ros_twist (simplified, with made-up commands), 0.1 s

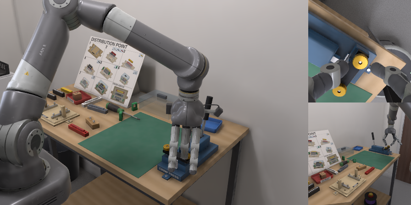R 483 -231 100, -1 0 -100, -84 -55 0, 34, tips 0 -30 176, 30 125 157, 0 28 178, -30 122 160. Camera -176 -710 637, 66 62 -42, 68 -73 0

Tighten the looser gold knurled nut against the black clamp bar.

twist: {linear: {x: 0.002, y: -0.008, z: -0.046}, angular: {x: 0.02, y: -0.03, z: 0.07}}
gripper: {position: 0.034}
thumb: {thumb_x: 0.000, thumb_y: 0.000, thumb_z: 0.000}
index: {index_x: 0.000, index_y: 0.000, index_z: 0.000}
middle: {middle_x: 0.000, middle_y: 0.000, middle_z: 0.000}
ring: {ring_x: 0.000, ring_y: 0.000, ring_z: 0.000}
